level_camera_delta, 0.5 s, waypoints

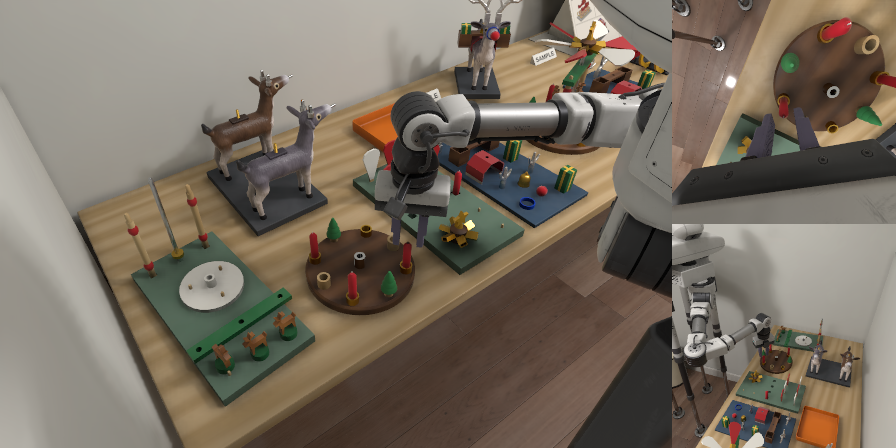R 98 581 596, 0 100 1, -98 0 19, 28. Base. Camera 679, -3 67 74, 100 4 0

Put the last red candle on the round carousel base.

R540468566500500500500 B500500500
